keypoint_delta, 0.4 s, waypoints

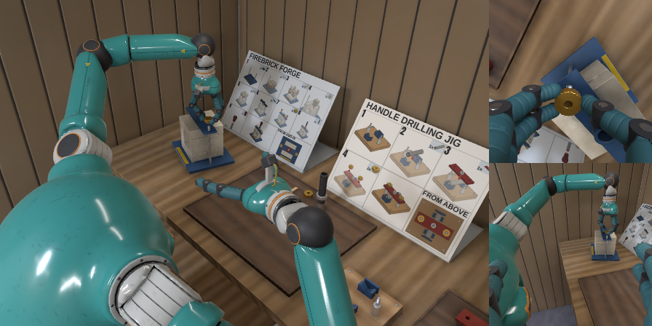R -15 533 738, -51 14 85, 86 1 51, 126, tips 0 -75 146, 12 74 147, -12 74 147. L -113 709 1272, 1 100 1, -95 1 30, 18, tips 0 18 145, 12 -17 146, -12 -18 146. Base. Camera 895, 0 57 82, 100 0 0

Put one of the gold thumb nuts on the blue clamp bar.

R500500500499499500499500500 L500507501513500495487501504t500486495i500511496m500512496 B499500500
